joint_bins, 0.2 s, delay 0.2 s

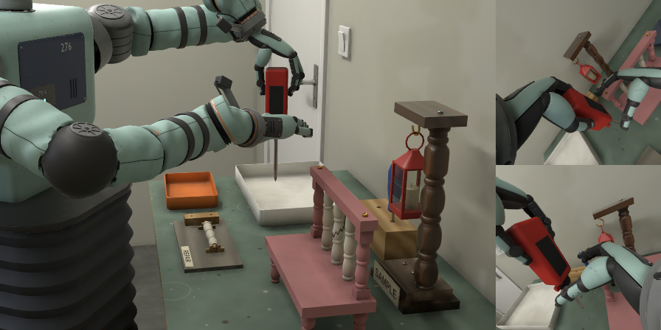R joints 70 29 -71 99 39 -24 125, 441 173 1120, -27 90 -35, 96 29 0, 80, tips 13 -6 104, 18 86 105, 3 86 105. L joints 74 66 -46 129 114 -133 137, 427 203 1187, 0 -1 -100, -96 -30 0, 36, tips 12 -12 104, 17 -61 105, 4 -61 105. Torso joints 342. Base. Camera 786 -956 1415, -32 90 -30, 94 34 0

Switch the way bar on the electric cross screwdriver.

147 133 119 139 144 99 133 165 128 129 128 128 125 128 128 125 128 138 124 135 114 138 120 116 68 129 128 128 128 128 128 128 128 128 129 128 128 128
